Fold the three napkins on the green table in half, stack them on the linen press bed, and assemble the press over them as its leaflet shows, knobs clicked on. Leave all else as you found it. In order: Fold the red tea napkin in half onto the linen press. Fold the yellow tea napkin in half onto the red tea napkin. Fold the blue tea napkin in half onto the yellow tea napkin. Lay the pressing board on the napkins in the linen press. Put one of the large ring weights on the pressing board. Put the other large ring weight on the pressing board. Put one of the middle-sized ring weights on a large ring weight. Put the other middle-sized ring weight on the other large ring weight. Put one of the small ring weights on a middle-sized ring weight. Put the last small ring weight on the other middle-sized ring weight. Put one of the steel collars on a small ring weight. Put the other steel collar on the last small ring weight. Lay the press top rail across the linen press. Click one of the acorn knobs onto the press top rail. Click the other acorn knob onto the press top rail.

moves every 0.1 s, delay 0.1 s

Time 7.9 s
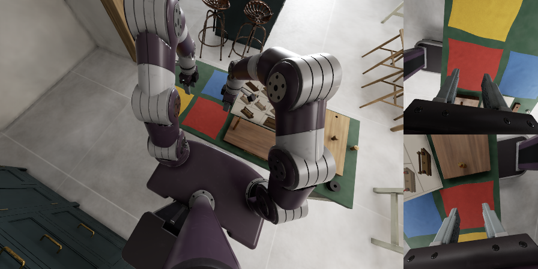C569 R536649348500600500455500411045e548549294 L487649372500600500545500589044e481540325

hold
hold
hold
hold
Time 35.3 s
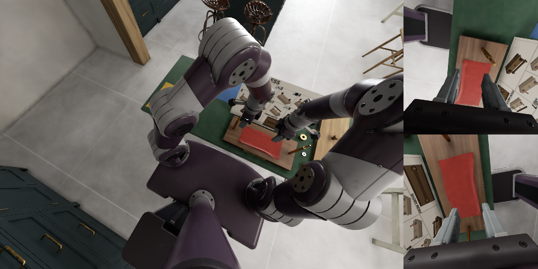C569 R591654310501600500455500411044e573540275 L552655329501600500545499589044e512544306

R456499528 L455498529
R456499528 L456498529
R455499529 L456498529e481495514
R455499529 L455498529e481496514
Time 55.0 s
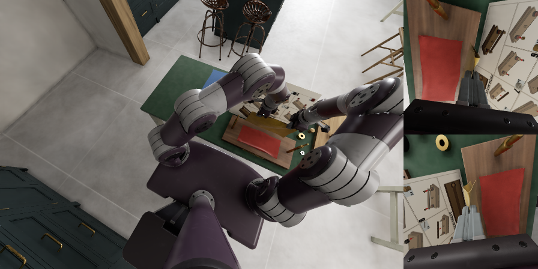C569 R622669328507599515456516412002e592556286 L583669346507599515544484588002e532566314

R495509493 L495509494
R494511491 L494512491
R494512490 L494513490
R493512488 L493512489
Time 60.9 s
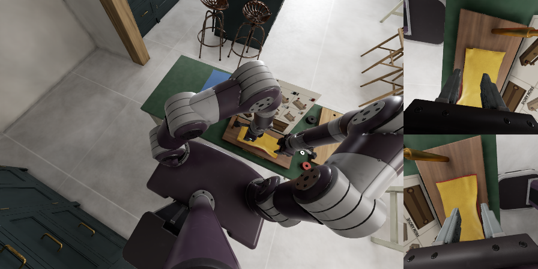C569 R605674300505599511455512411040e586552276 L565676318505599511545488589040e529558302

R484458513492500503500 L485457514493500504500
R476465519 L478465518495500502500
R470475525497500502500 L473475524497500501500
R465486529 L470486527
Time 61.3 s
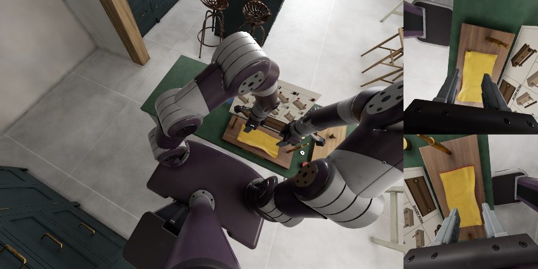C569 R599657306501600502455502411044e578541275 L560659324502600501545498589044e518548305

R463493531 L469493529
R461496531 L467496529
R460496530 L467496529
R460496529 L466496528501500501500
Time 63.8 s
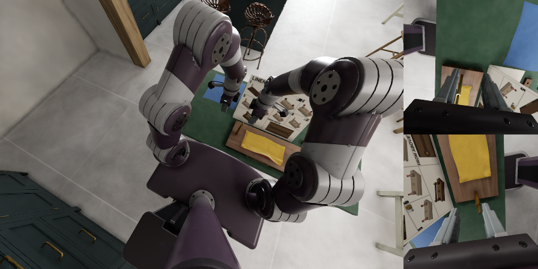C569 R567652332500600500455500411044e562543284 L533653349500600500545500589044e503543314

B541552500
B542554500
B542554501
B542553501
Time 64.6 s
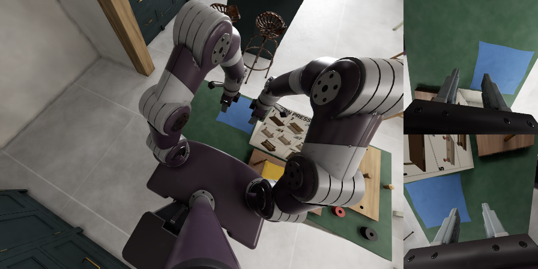C569 R567652331500600500455500411044e563543282 L534653348501600500545500589044e504543312

B518524500
B512515501
hold
hold
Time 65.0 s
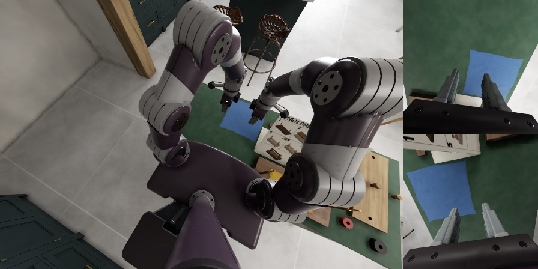C569 R567652330500600500455500411044e563543283 L534654347501600500545500589044e503542313

hold
hold
hold
hold
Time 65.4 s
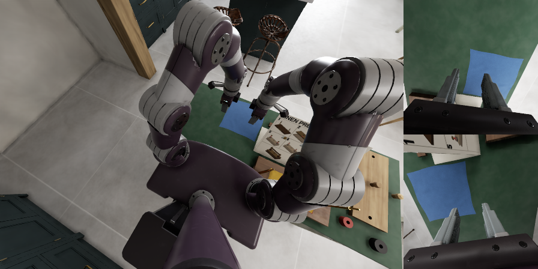C569 R567652332500600500455500411044e562543286 L533653348500600500545500589044e502543316

hold
hold
R501500499 L501499499
R503503505 L503503505
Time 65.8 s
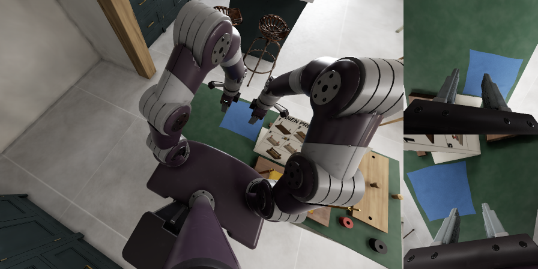C569 R567652331500600500455500411044e562543285 L534653348501600500545500589044e502543315

R506507513 L506507512
R510511522 L511511520
R513514527 L514514525
R514516528 L515515527
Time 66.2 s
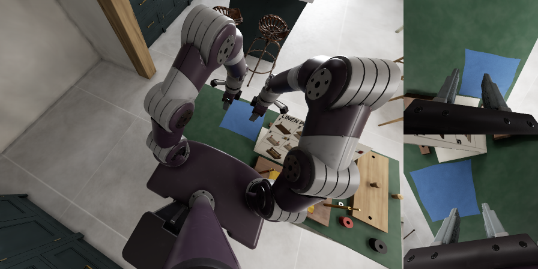C569 R570656338500600500455500411044e564547290 L537657354500600500545500589044e505546319

R514516528 L515516527
R513518527 L514518525501501500500
R512521524 L513521523
R511526520 L512526519
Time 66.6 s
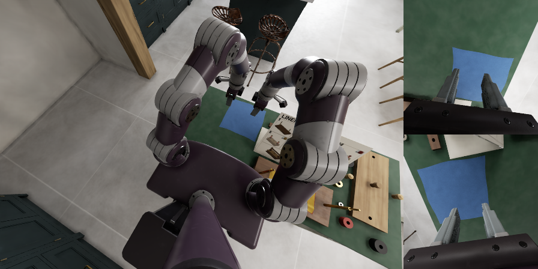C569 R576663350499600499455499411044e567556300 L543665365500600500546500589044e511555328

R510530516 L510530515
R509532513 L509532512
R508533511 L508533511
R507533510 L508533509
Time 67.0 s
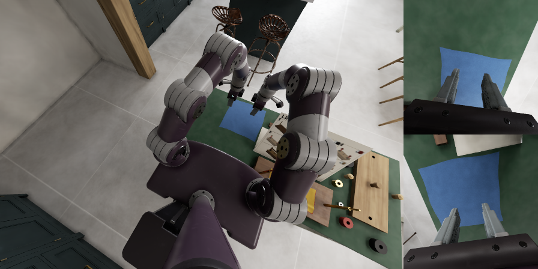C569 R580676357499600499455499411044e570568308 L547677372500600500546501589044e516567335

R508533509 L509533508
R511532505 L512532504
R514532500 L514532500
R516531494 L517531494
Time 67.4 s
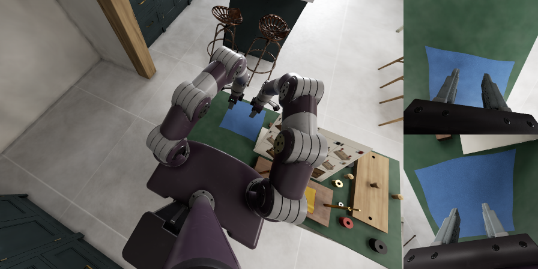C569 R584690360500600499455499411044e573581313 L552691375500600500546500589044e521580339

R517530490 L518530490
R515531489 L515531490
R511531492 L511531492
R505526496 L506526495
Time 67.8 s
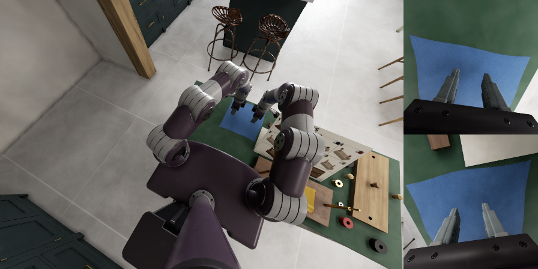C569 R591703357499600500455500411044e578591314 L558705372500600500546500589044e526592339

R501518498 L502519498
R499509499 L500510499
L499502499
hold
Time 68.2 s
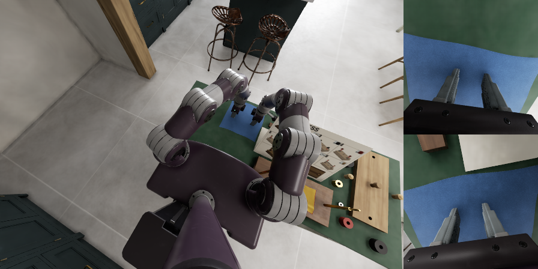C569 R592710356500600500455500411044e579598315 L559712371500600500546500589044e528601339

hold
hold
R500501499 L499501500
R500502499 L499502499
R499502499 L499502499
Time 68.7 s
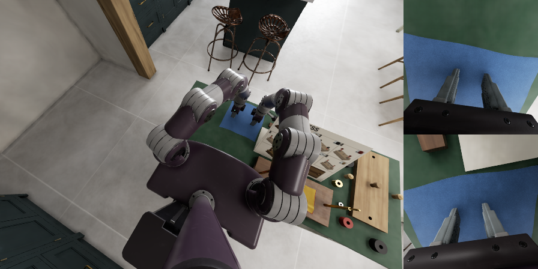C569 R592711356500600500455500411044e579598315 L559712371500600500546500589044e528601339

R499502499 L500502499
R499502499 L500502499
R500502499500500500494 L499502499500500500494
R500502500 L499502500
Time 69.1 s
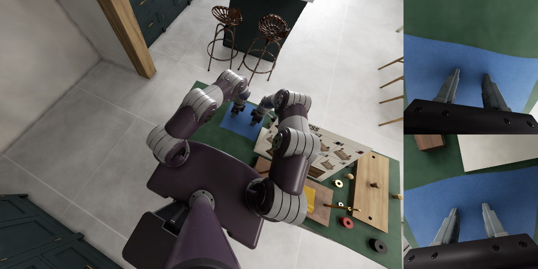C569 R592712356500600500455500411044e579600315 L559713371500600500546500589044e528602339

R499502500 L499503500
R499502499 L499503499
R499502499500500500493 L499503499500500500492
hold
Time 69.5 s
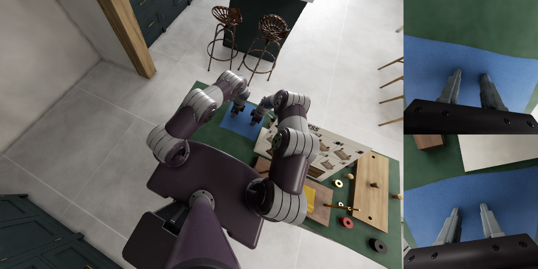C569 R592713357500600500455500411038e579601316 L559714372500600500546500589038e528603339

hold
R499503499
R499503499500500500494 L500502500500500500495
hold
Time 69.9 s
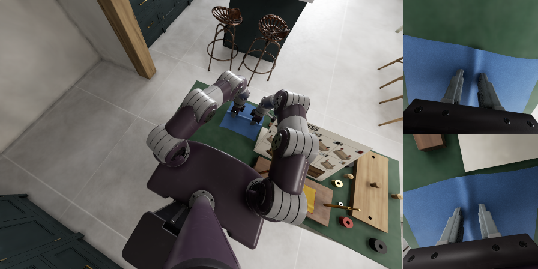C569 R592713357500600500455500411031e580601316 L559714372500600500546500589030e528603340

R499502499499500500493 L499502499501500500493
hold
R499502498500500500494 L499502499500500500494
hold
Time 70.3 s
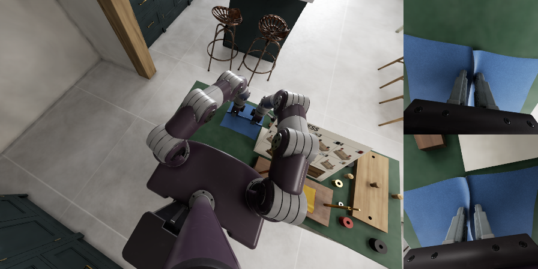C569 R592713357500600500455500411019e579601316 L559714372500600501546500589019e528603340

R499502498500500500493 L499502499500500500493
R499502498499500500494 L499502499500500500493
R499502498499500500495 L499502499500500500495
hold
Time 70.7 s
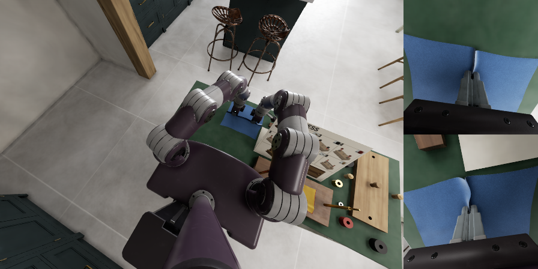C569 R592713357500600500455500411004e579601316 L559714372500600500546500589003e528603340

hold
R499502498500500500500
hold
L499503499
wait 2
R499497498 L499496498
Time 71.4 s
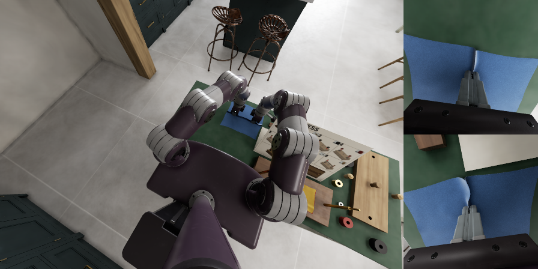C569 R592713357500600500455501411002e579601316 L560714372500600500546500589002e528603340

R499490498 L499489498
R499480499 L499480499
R499473499 L498474499
R496471500 L495471500
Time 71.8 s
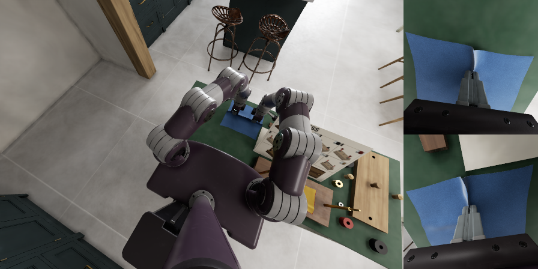C569 R591708356500600500455500411002e579597315 L559709371500600500546500589002e527599338

R494473502499500501500 L493472502
R491474505 L490474504
R489475506 L488476505
R486476506 L486476506
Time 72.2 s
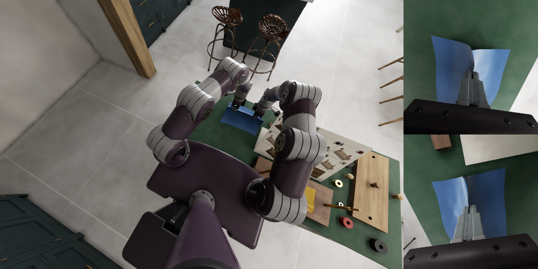C569 R589697358499600500455499411002e577588314 L556698373500600500546500589002e525589339

R485476506 L486476506500499500500
R487476506 L486476505
R488475505 L487475505
R489474503 L489474503
